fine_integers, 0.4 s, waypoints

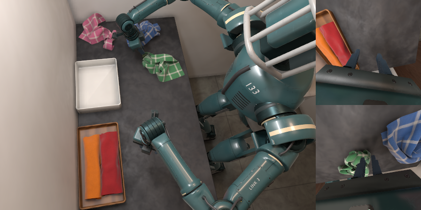R 415 -382 64, -35 0 -94, 1 -100 0, 19. L 453 143 164, 1 0 -100, -87 49 -1, 49. Camera 511 372 1063, -12 -40 -91, -99 15 6
41498,-38239,6398,30894,88,-5573,1854,45336,14331,16429,-15741,27014,-58,4931

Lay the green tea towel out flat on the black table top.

40545,-38288,3535,30797,203,-5585,1854,45354,14338,16451,-15742,27014,-58,4931
